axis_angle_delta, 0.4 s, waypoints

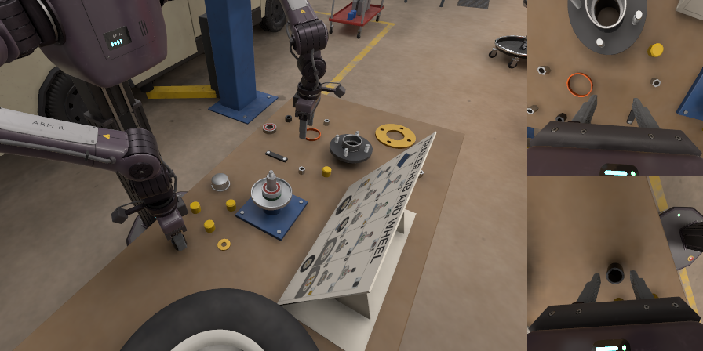R 419 -240 40, 0 1 -100, -92 40 0, 54. L 521 258 98, 0 0 -100, 17 -98 0, 64. Base. Camera 846 -454 664, -41 58 -71, 84 55 -4

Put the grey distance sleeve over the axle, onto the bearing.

right position: 0.0 -0.1 -2.1; rotation: 0.45 -0.89 0.06 0.2
left position: 0.0 0.0 0.0
base: 0.0 0.0 0.0
